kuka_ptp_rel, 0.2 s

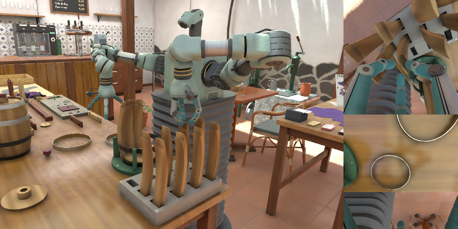R joints 105 52 -107 127 -115 96 -15, 391 -230 150, -1 0 -100, -50 -87 0, 142, tips 0 -108 127, 96 55 129, -95 55 129. L joints 135 59 -125 117 -98 108 15, 377 320 264, -12 0 -99, 99 0 -12, 24, tips 0 19 147, 18 -10 146, -18 -10 147. Torso joints 372. Base. Camera 966 925 545, -63 -72 -30, -76 65 3

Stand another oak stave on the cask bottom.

R: PTP_REL {A1 0.02, A2 0.03, A3 0.01, A4 0.08, A5 -0.02, A6 0.01, A7 0.05}
L: PTP_REL {A1 -0.45, A2 0.26, A3 -0.02, A4 0.29, A5 -0.32, A6 -0.39, A7 0.30}
L: GRIP(15.6)
L: SET_thumb({thumb_x 0.0, thumb_y -3.2, thumb_z 0.0})
L: SET_index({index_x -1.6, index_y 0.9, index_z 0.0})
L: SET_middle({middle_x 2.4, middle_y 1.2, middle_z 0.0})
